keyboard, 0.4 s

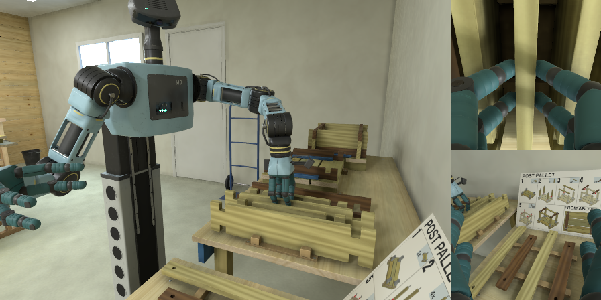R -286 157 430, 100 7 -2, -3 12 -99, 112, tips 19 -66 131, 19 66 131, -19 66 131, -19 -66 131. L 164 306 741, 8 100 -3, -45 0 -89, 11, tips 19 13 130, 19 -14 131, -19 -14 131, -19 13 131. Base. Camera 399, 0 20 98, 100 1 0

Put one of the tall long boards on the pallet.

L> r62 x11 thumb 0 1 0
